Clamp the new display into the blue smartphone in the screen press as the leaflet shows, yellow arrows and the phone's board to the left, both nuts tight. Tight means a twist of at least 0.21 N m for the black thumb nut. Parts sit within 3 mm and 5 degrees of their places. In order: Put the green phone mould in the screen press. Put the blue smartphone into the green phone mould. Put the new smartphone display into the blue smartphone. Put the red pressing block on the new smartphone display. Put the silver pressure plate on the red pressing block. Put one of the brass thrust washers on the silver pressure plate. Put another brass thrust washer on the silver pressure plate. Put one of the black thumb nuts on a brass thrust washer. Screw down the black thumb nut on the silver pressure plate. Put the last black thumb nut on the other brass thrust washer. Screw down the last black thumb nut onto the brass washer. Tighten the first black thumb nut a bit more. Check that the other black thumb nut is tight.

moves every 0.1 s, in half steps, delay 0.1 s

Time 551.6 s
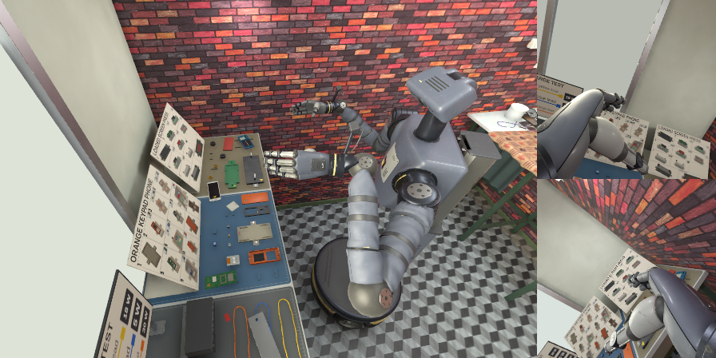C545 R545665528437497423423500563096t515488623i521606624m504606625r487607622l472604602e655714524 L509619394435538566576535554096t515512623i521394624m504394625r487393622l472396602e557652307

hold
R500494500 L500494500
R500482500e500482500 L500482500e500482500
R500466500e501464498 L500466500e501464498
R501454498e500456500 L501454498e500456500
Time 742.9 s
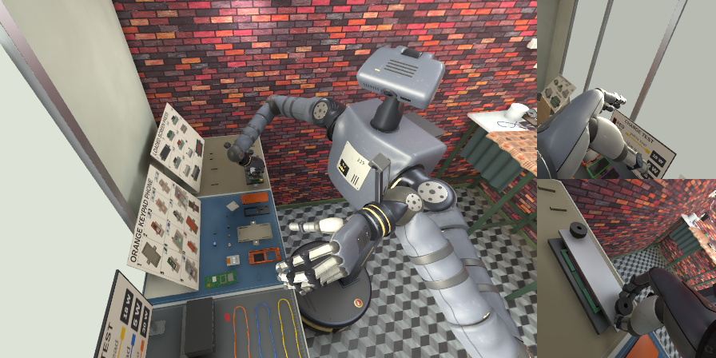C545 R485723478500600500579500561027t515525625i524567626m506569626r490540566l479539560e509652520 L507598309408538511525535590096t515512623i521394624m504394625r487393622l472396602e599632271

Rm500494499
R500500500500504500500t500503499i499496499m500498499
R500500500500514500500t501513497i499491498m500495498r500500499l500501498
R500500500499550502500t502521494i498488497m500492497r500500497l500500497
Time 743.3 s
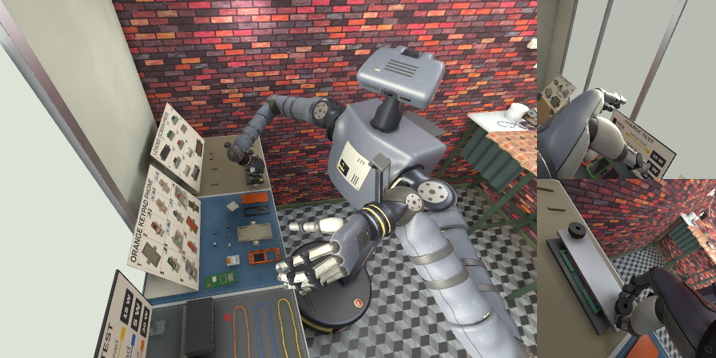C545 R485723478500600500582500558025t514526625i524565626m506566626r490540566l479539559e510652520 L507598309408538511525535590096t515512623i521394624m504394625r487393622l472396602e599632271

R500500500499588502500t503522493i498488496m500491496l501500497e510478516
R501500498498606499500m500490496r500500497l501500497
R501498498498608499500t504522493i498488496r500500497
R501498498498606499500r500500497l500500498
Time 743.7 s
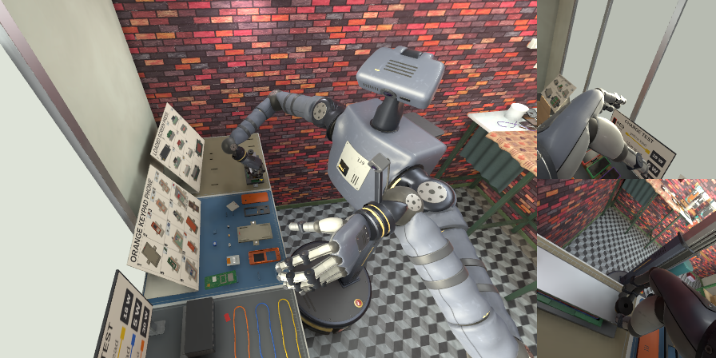C545 R485723478500600500600500497023t514527624i524565625m506566625r490540562l479539556e512648523 L507598309408538511525535590096t515512623i521394624m504394625r487393622l472396602e599632271

R501498498499606502500r500500497l500500498
R500498496499608502500t506525492i498488496m499488495r500500497l500500498
R498498495497608501500t508527491i498487496m499486495l500501498
R498498495497608501500t510528490m499486494r500501498l500501498
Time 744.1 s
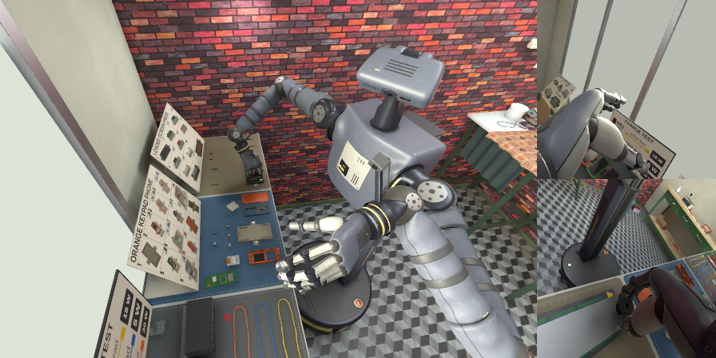C545 R485723479500600501566500425022t510528624i525562625m507566625r491540559l479539553e519635530 L507598309408538511525535590096t515512623i521394624m504394625r487393622l472396602e598632271

R495498496499600502500t512528490
R495498497501564503500t514528490i497490497m498485494r499501499l500501499
R492498498
Rt516527490m498483493r499502499l500501499
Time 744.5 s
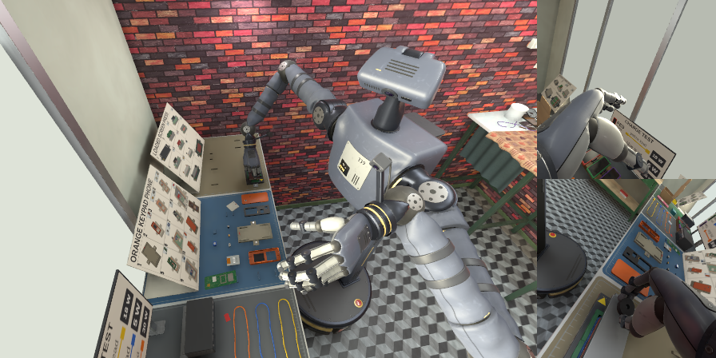C545 R486723479501600501514501401020t508528623i525560625m507568625r490541557l478541552e523619532 L508598309408538511525535590096t515512623i521394624m504394625r487393622l472396602e599632271

hold
R498502499500500500500t517528490
hold
hold
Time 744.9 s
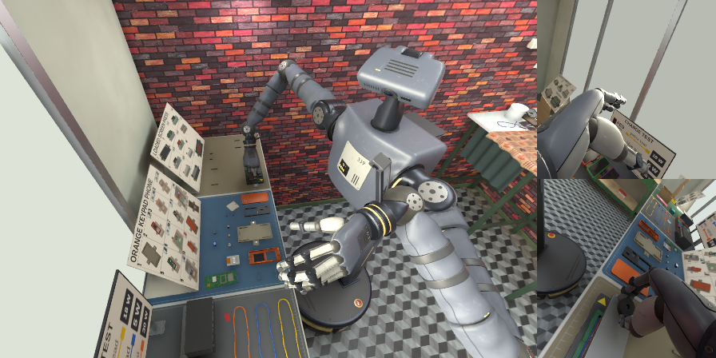C545 R486723479501600501514500401020t509529624i525560625m507568625r490542556l478542551e523619532 L508598309408538511525535590096t515512623i521394624m504394625r487393622l472396602e599632271

Rt518528489i497490496r500501500
R500500500500500500500
hold
hold
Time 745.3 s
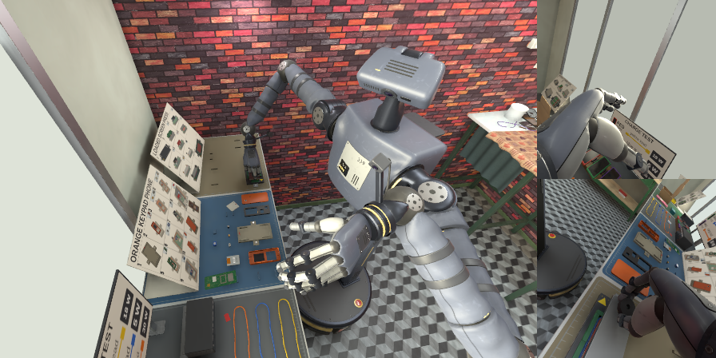C545 R486723479502600501515500401021t511528624i525560625m507568625r490543556l478542551e523619532 L507598309408538511525535590096t515512623i521394624m504394625r487393622l472396602e599632271

hold
R500500500500500500500t516528489
hold
hold
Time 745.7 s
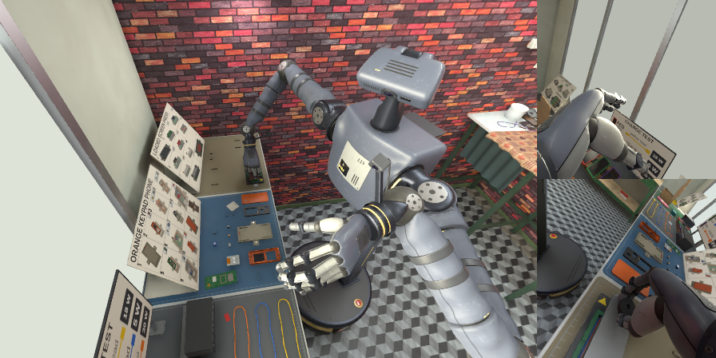C545 R486723479502600500516500401021t512528624i524560625m507568625r490543556l478541551e523619532 L507598309408538511525535590096t515512623i521394624m504394625r487393622l472396602e599632271

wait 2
Rt509516495i498494498m499490496
Rt501502500i500499500m500499500
Rt500499500i500501500m500501500
Rt501498500i500503500m500502500
Rt501497500i500504500m500503500
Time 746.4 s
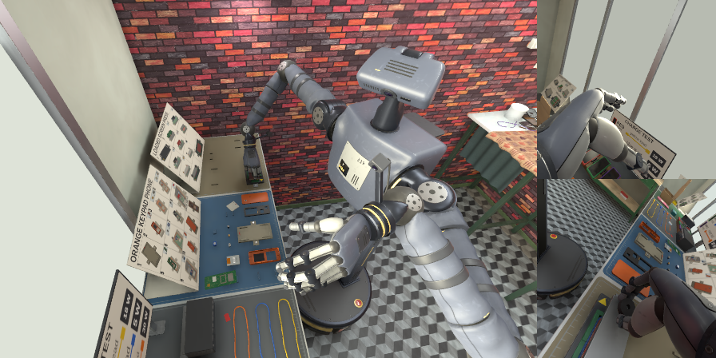C545 R486723479502600501516500401024t512526624i525561625m507569626r490543556l478541551e523619532 L507598309408538511525535590096t515512623i521394624m504394625r487393622l472396602e599632271

Rt501494500i500510500m500506500r500499502l500499501
Rt502494500i500511500m499506500r500498503l500499504
Rt502496500i499507500m499502500r500497504l500499503
Rt502499500m499498499r500499506l501499505
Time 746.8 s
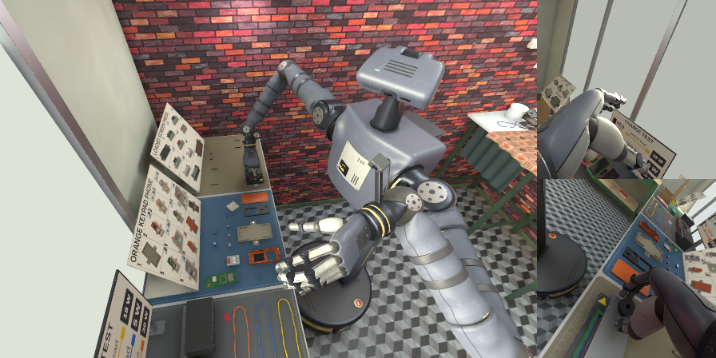C545 R486724479502600501515500401037t513521624i525571625m507575626r490542558l478541552e523619532 L507598309408538511525535590096t515512623i521394624m504394625r487393622l472396602e599632271

hold
Rm500499500r500500504l500500503
Rl500500502
Rr500500502
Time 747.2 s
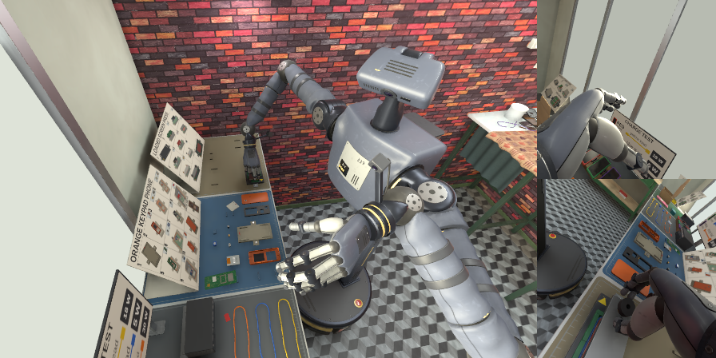C545 R486723479502600501515500401039t515520624i524574625m506574625r490540564l478540558e523619532 L507598309408538511525535590096t515512623i521394624m504394625r487393622l472396602e599632271

hold
Rl501500501
hold
R500498500t500498500i500502500m500502500
R496490498499502502500
R493478497498502504500
R494460499500500504500
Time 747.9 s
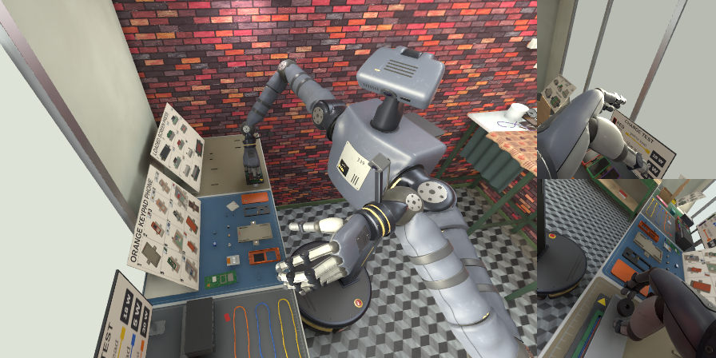C545 R485722479501600500514500401042t515518624i524575625m506575625r490540566l479540559e523617532 L507598309408538511525535590096t515512623i521394624m504394625r487393622l472396602e599632271

R497448505502496505500
R498452523506484512500
R497464543510470520500
R495476556516460521500
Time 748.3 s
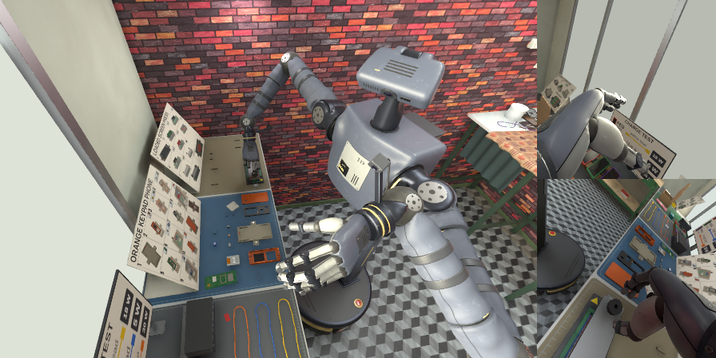C545 R484713481495600502520503402042t515518624i524575625m506576625r490540566l479540559e526609532 L507598309408538511525535590096t515512623i521394624m504394625r487393622l472396602e599632271

R496486563518456518500
R492494567517454511500
R488498570517452502500
R488504570515452492500
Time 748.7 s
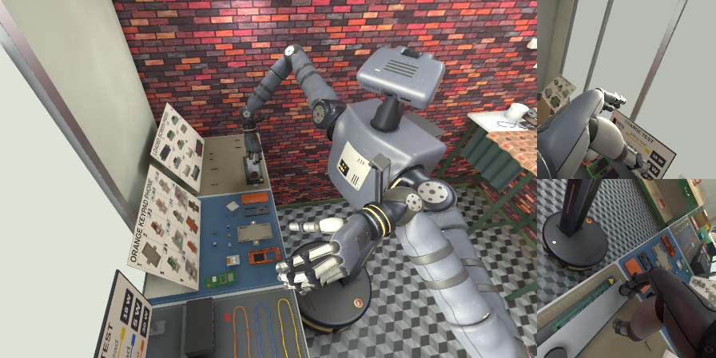C545 R483709494480597510549519415042t515518624i524575625m506576625r490540566l479540559e528603532 L507598309408538511525535590096t515512623i521394624m504394625r487393622l472396602e599632271

R490510571511452487500e478532500
R489514568504454482500
R488518565498456477500
R489520555493462477500
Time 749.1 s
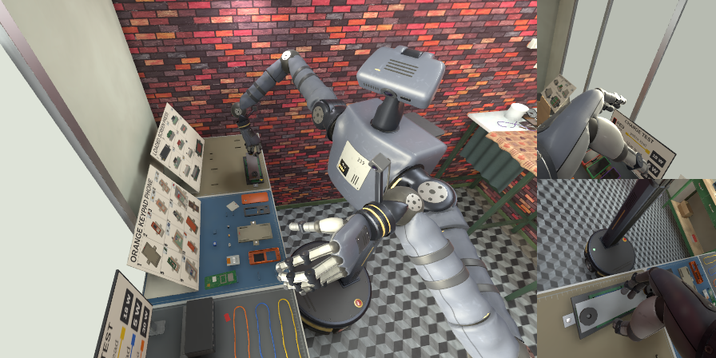C545 R480711512486599509581517443042t515518624i524575625m506576625r490540566l479540559e523614532 L507598309408538511525535590096t515512623i521394624m504394625r487393622l472396602e599631271

R490520544492470480500
R494520530494480486500
R498520519496488489500
R498512508498494495500
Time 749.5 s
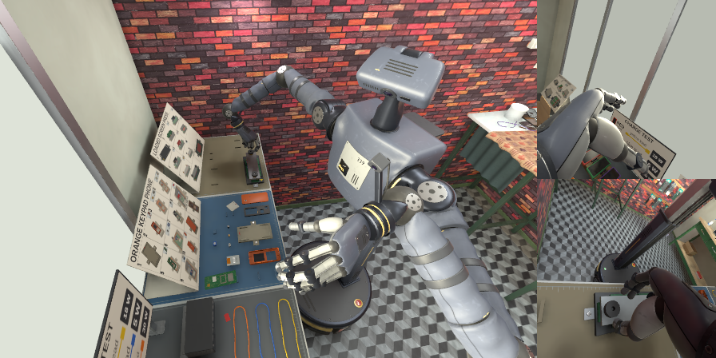C545 R479715520497600501591503459042t515518624i524575625m506576625r490540566l479540559e521625532 L507598309408538511525535590096t515512623i521394624m504394625r487393622l472396602e599631271

R499504502
hold
hold
hold
R500506500
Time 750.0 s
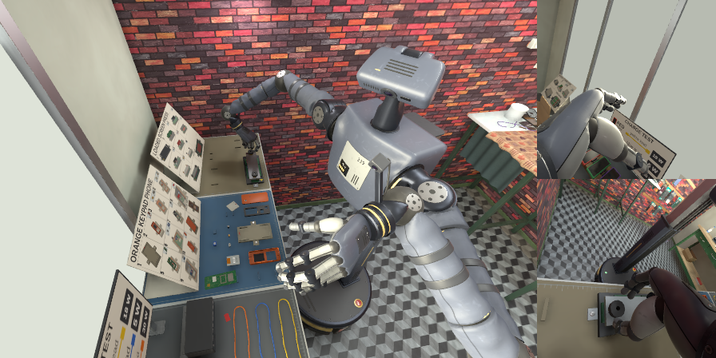C545 R478717521500600500592500462042t515518624i524575625m506576625r490540566l479540559e520629531 L507598309408538511525535590096t515512623i521394624m504394625r487393622l472396602e599631271

R500512500
R502522501500498500500
R502526501
R501520498
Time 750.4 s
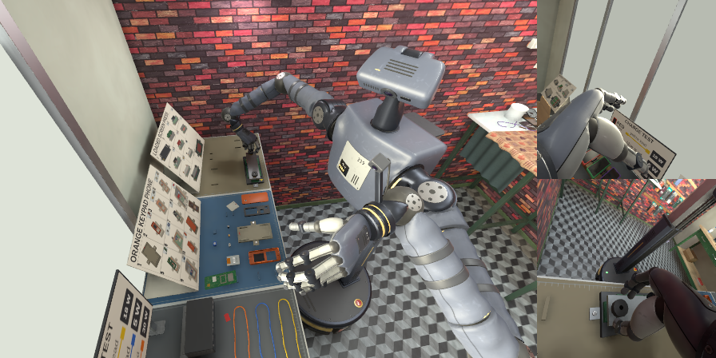C545 R479720521500600500593500463042t515518624i524575625m506576625r490540566l479540559e520631531 L507598309408538511525535590096t515512623i521394624m504394625r487393622l472396602e599631271

R501510503
R506504514
R508502529
R491500538
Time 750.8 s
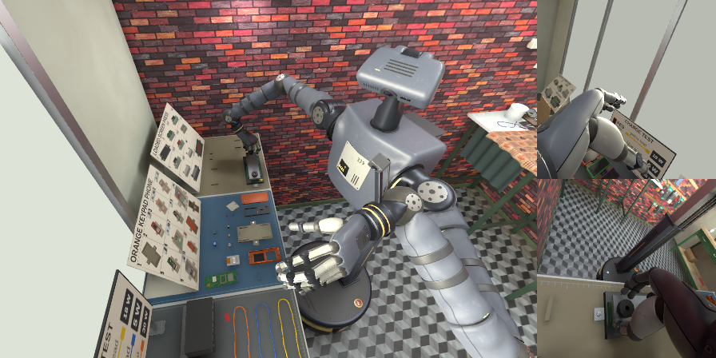C545 R479722523500600500593500463042t515518624i524575625m506576625r490540566l479540559e520633531 L507598309408538511525535590096t515512623i521394624m504394625r487393622l472396602e599631271

R473498538
R480500510
R493502479
R494500466
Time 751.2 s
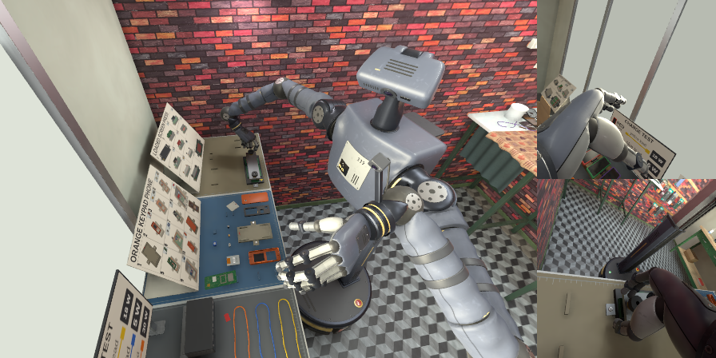C545 R476722528500600500593500463043t515518624i524575625m507577626r490540566l479540559e519637530 L507598309408538511525535590096t515512623i521394624m504394625r487393622l472396602e599631271

R488500461m498497499
R481500462500502500500m498494499 L500502496
R479500465m498492498
R475500470m499493499
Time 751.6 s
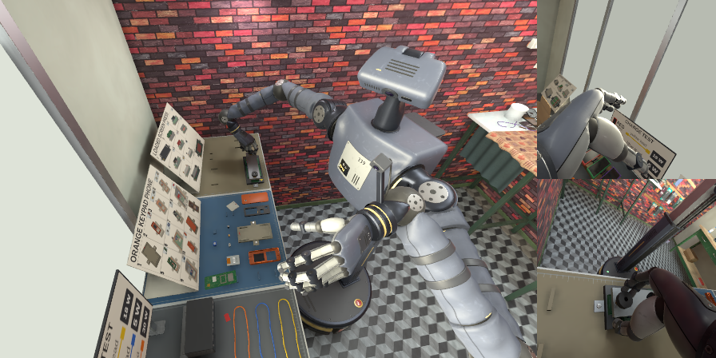C545 R475722521501600500593499463046t515518624i525581626m506577625r490540566l479540559e518639529 L508598309408538511525535590096t515512623i521394624m504394625r487393622l472396602e599631271

R476502475i498493500m500499500 L497500501
R507500486i498490500m501502501
R536500500i498489499
R540500517i499494499
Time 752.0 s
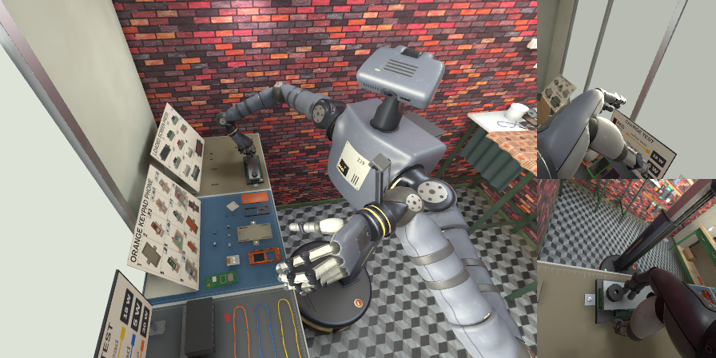C545 R474722517500600500593500462042t515518624i523575626m506575625r490540566l479540559e517641528 L507598309408538511525535590096t515512623i521394624m504394625r487393622l472396602e599631271

R526498528i500498500
R511498519i501503500
R502500505
hold
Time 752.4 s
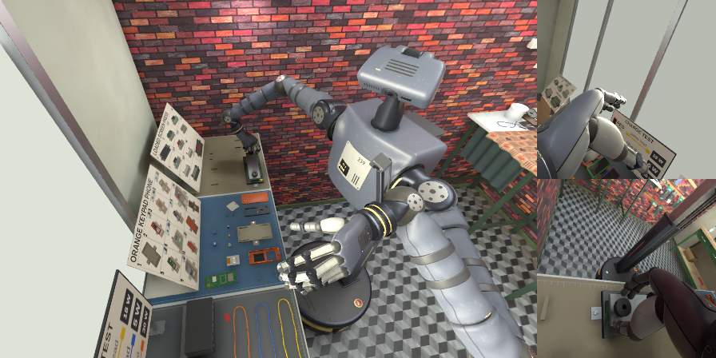C545 R479722521500600500593500462042t515518624i524574625m506575625r490540566l479540559e520634531 L507598309408538511525535590096t515512623i521394624m504394625r487393622l472396602e599631271

L498500499
hold
hold
hold
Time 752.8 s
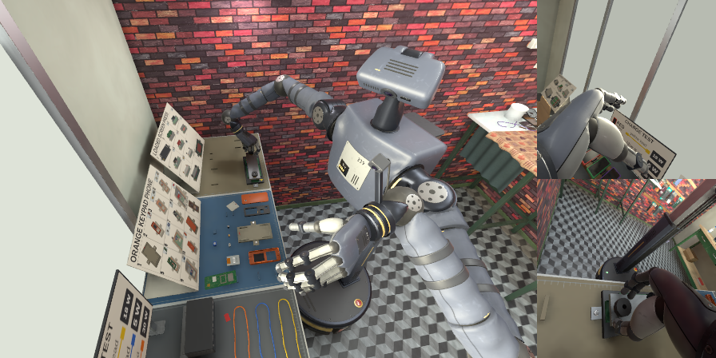C545 R479722521500600500593500462042t515518624i524575625m506575625r490540566l479540559e520634531 L507598309408538511525535590096t515512623i521394624m504394625r487393622l472396602e599631271

L500500500
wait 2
R503502499t500505501i500496501m500495500
R503504499
Rt500505500i500495500m500495500
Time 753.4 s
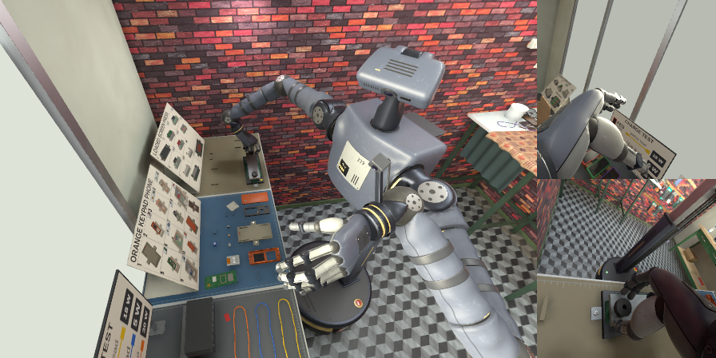C545 R479723521500600500593500462036t515521625i524572626m506572625r490540566l479540559e520634531 L507598309408538511525535590096t515512623i521394624m504394625r487393622l472396602e599631271

Rt500506500i500494500m500495500
Rt500506500i500494500m500495500
R500500500t500501500i500494500m500494500
Rt500500499i500494500m500494500
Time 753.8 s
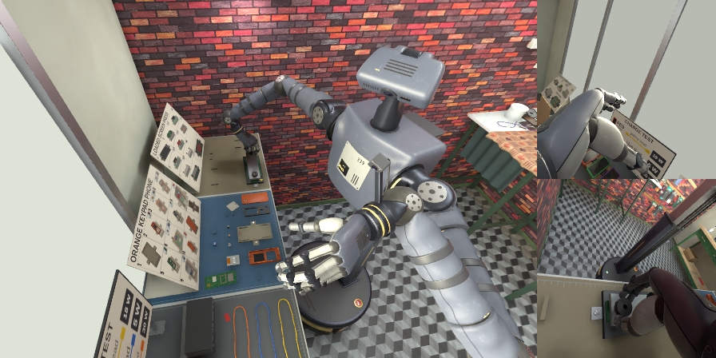C545 R479723521500600500593500462027t515524625i524566626m506566626r490540566l479540559e520634531 L507598309408538511525535590096t515512623i521394624m504394625r487393622l472396602e599631271

Ri500494500m500499500
R500500500500504500500t500510498i499497499m500497498
R497500501500514500500t501521495i498494497m499493496r500500497l500500498
R499500502500548500500t502528492i498490496m499489495
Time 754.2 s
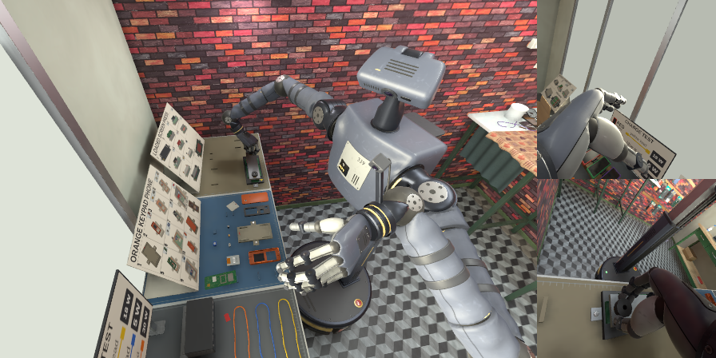C545 R479723521500600500591500458024t515525624i524564626m506565625r490540565l479540559e520634531 L507598309408538511525535590096t515512623i521394624m504394625r487393622l472396602e599631271

R501500498499584502500t502522494i499491497m499491496r500500497l501500497
R501500498499598502500t503520494m500490496r500500497
R501498498500596500500t504520494l501500498
R498498499500572500500t506522494i498491497m500489496r500500497l500500498
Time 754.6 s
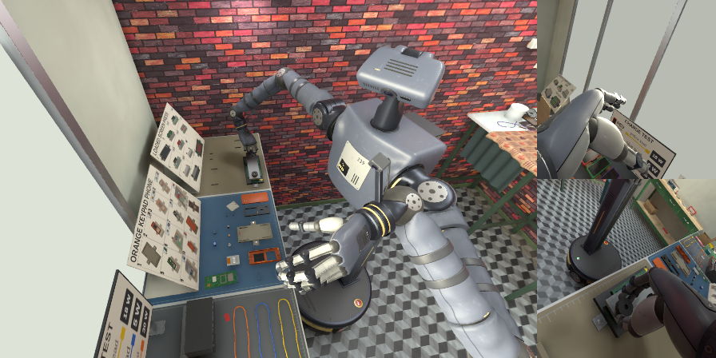C545 R479723521500600500552500414022t512526624i524563625m506565625r490540562l479540556e521626532 L507598309408538511525535590096t515512623i521394624m504394625r487393622l472396602e599631271

R498500499500546500500t507524493i498490497m499487495l500500498
R498498499499532502500t508527491i498489496m499486494r500501497l500500498
R500498500499530502500t509528491i497488496m499485494l500501498
R498498499500530500500r500501498l500501498e513488504
